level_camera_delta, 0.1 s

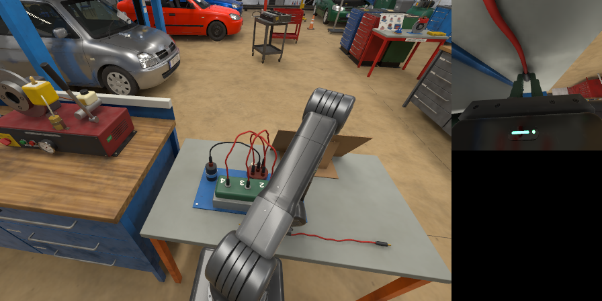R 90 788 406, -68 71 18, -25 0 -97, 14. Base. Camera 802, 0 67 75, 100 0 0

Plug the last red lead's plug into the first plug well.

R502476496506497495486 B500500500
